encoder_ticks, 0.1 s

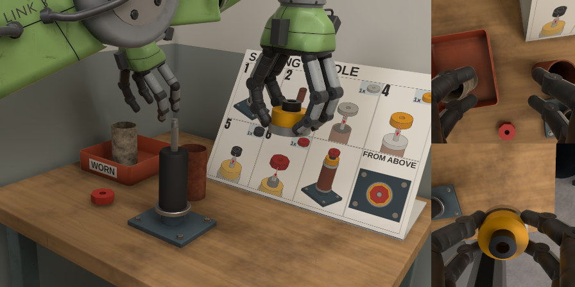R joints 17 7 89 16 120 148 -150, 542 -340 1093, 0 0 -100, -29 -96 0, 36, tips 19 -26 146, 18 27 146, -18 25 145, -18 -26 146. L joints -18 37 40 25 29 -98 120, 714 -13 1024, 33 -10 -94, -31 -95 0, 62, tips 18 39 146, 18 -39 146, -18 -39 146, -18 39 147. Torso joints 788. Camera -69 -513 1268, 86 40 -32, 43 -90 5
2241,2129,3066,2231,3410,3729,337,36,19,-26,146,18,27,146,-18,25,145,-18,-26,146,1838,2464,2509,2327,2382,936,3417,62,18,39,146,18,-39,146,-18,-39,146,-18,39,147,788

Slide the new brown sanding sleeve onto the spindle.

2241,2128,3068,2231,3410,3730,336,21,18,-4,137,22,-8,131,-14,-7,132,-14,8,131,1789,2504,2465,2305,2367,969,3406,62,18,40,146,18,-39,146,-18,-40,146,-18,39,147,788
